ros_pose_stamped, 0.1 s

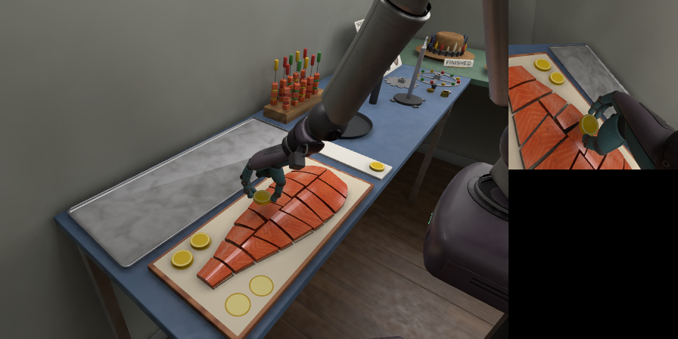R 487 124 89, 2 0 -100, 95 31 2, 38, tips 15 20 124, 24 74 125, 6 73 125, -10 42 59, -22 41 53. Base. Camera 139 600 571, 51 -64 -57, -77 -63 2
pose: {position: {x: 0.4874, y: 0.1242, z: 0.0889}, orientation: {x: 0.588, y: 0.809, z: 0.005, w: 0.006}}
gripper: {position: 0.0380}
thumb: {thumb_x: 0.0146, thumb_y: 0.0203, thumb_z: 0.1241}
index: {index_x: 0.0238, index_y: 0.0736, index_z: 0.1254}
middle: {middle_x: 0.0062, middle_y: 0.0730, middle_z: 0.1250}
ring: {ring_x: -0.0098, ring_y: 0.0416, ring_z: 0.0590}
little: {little_x: -0.0215, little_y: 0.0410, little_z: 0.0535}
base: {forward: 0.0000, left: 0.0000, turn_left: 0.000}

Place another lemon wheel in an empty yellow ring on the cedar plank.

pose: {position: {x: 0.4589, y: 0.2091, z: 0.0891}, orientation: {x: 0.504, y: 0.864, z: 0.007, w: 0.005}}
gripper: {position: 0.0232}
thumb: {thumb_x: 0.0148, thumb_y: 0.0257, thumb_z: 0.1233}
index: {index_x: 0.0238, index_y: 0.0706, index_z: 0.1254}
middle: {middle_x: 0.0061, middle_y: 0.0712, middle_z: 0.1249}
ring: {ring_x: -0.0100, ring_y: 0.0409, ring_z: 0.0594}
little: {little_x: -0.0211, little_y: 0.0410, little_z: 0.0534}
base: {forward: 0.0001, left: 0.0000, turn_left: 0.000}
